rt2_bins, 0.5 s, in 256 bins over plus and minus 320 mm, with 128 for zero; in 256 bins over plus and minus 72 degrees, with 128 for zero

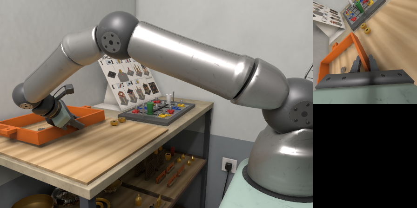R 700 -66 45, -2 -81 -59, -84 33 -43, 24. Base. Camera 52 559 328, 46 -86 -24, -88 -47 1

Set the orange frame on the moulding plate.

0 128 129 142 128 125 128 215 128 128 128
